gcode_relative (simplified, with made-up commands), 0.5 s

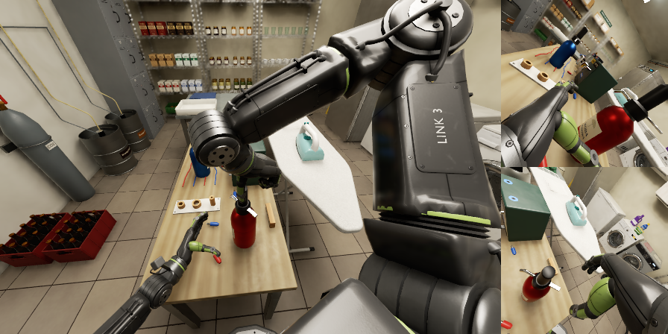R 351 -202 373, 1 0 -100, 23 -97 0, 74, tips 15 2 124, 24 91 126, 6 92 125, -10 40 66, -21 39 60. L 438 -89 132, -7 -99 -9, -100 8 0, 96, tips 15 36 106, 21 -130 107, 4 -130 108, -13 -131 105, -31 -125 83. Base. Head -29 39. Camera 97 -43 692, 67 -38 -63, -49 -87 0

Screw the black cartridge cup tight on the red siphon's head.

T1 G91 G1 X-19.9 Y-1.0 Z11.5 A0.0 B0.0 C0.0 S74.4
T2 G91 G1 X0.9 Y19.5 Z3.2
